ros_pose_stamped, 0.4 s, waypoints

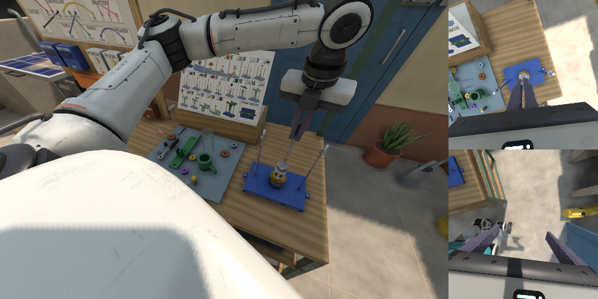R 337 -381 367, 0 0 -100, 0 -100 0, 128. L 510 153 263, 18 4 -98, 22 -98 0, 7. Base. Head 45 46. Camera 128 57 550, 50 49 -71, 70 -71 0
right_pose: {position: {x: 0.3371, y: -0.3814, z: 0.3674}, orientation: {x: -1.000, y: 0.000, z: 0.000, w: 0.000}}
right_gripper: {position: 0.1280}
left_pose: {position: {x: 0.5102, y: 0.1528, z: 0.2631}, orientation: {x: -0.990, y: -0.108, z: -0.093, w: 0.008}}
left_gripper: {position: 0.0068}
base: {forward: 0.0000, left: 0.0000, turn_left: 0.000}
head: {pan: 0.780, tilt: 0.794}

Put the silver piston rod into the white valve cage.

right_pose: {position: {x: 0.3377, y: -0.3804, z: 0.3672}, orientation: {x: -1.000, y: 0.000, z: 0.000, w: 0.000}}
left_pose: {position: {x: 0.5025, y: 0.1515, z: 0.2626}, orientation: {x: -0.987, y: -0.108, z: -0.118, w: 0.011}}
left_gripper: {position: 0.0000}
base: {forward: -0.0002, left: 0.0000, turn_left: 0.000}
